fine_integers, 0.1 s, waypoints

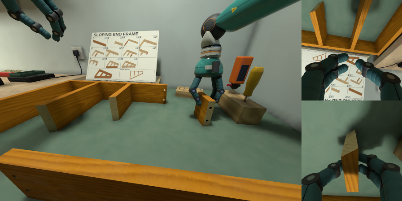R 529 -195 78, -21 0 -98, 0 -100 0, 19, tips 0 -19 146, 12 17 147, -12 17 147. L 524 273 288, 57 1 -82, 0 100 1, 13, tips 0 16 145, 12 -14 147, -12 -14 146. Base. Head 0 25. Camera 199 0 235, 91 0 -42, 0 -100 0
52919,-19519,7767,-31210,-45,3234,1940,0,-1905,14589,1151,1743,14723,-1152,1747,14711,52389,27282,28765,0,25411,175,1276,0,1565,14543,1151,-1425,14687,-1151,-1416,14648,0,0,0,-1,4346

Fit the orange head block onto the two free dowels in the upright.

52916,-19511,7741,-31226,22,3146,152,0,694,13306,1152,-360,13830,-1152,-360,13825,52392,27251,28775,40,25449,181,1401,0,1589,14551,1151,-1558,14706,-1151,-1406,14672,0,58,-2,-11,4286
